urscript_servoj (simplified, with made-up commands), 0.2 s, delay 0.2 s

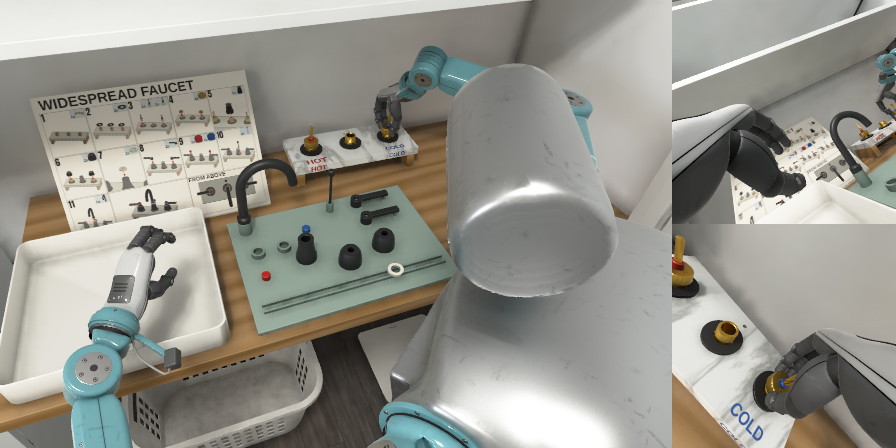R joints 78 80 -59 93 62 -70 42, 541 -536 92, -1 0 -100, 89 -46 -1, 27, tips 15 26 124, 22 68 125, 4 69 125. L joints 48 42 -34 98 126 -29 -57, 588 109 148, 35 -78 -52, -37 39 -84, 40, tips 15 -19 124, 21 -75 125, 4 -74 125. Torso joints 231. Base. Camera 81 375 709, 40 -60 -69, -82 -57 2
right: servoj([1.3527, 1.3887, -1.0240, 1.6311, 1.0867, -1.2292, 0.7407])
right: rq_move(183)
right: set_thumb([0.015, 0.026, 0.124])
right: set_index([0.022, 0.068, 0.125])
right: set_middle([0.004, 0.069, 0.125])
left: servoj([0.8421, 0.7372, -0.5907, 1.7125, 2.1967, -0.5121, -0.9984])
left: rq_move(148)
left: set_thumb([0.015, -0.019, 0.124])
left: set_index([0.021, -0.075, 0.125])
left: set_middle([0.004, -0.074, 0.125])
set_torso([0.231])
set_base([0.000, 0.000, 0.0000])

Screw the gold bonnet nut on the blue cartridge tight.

right: servoj([1.4637, 1.1232, -1.0829, 1.5015, 0.7669, -1.8060, 1.5497])
right: rq_move(222)
right: set_thumb([0.017, 0.047, 0.118])
right: set_index([0.021, 0.056, 0.122])
right: set_middle([0.004, 0.061, 0.122])
left: servoj([0.8416, 0.7364, -0.5907, 1.7116, 2.1967, -0.5125, -0.9994])
left: set_thumb([0.014, -0.019, 0.124])
left: set_middle([0.004, -0.075, 0.125])
set_base([0.000, 0.000, -0.0004])
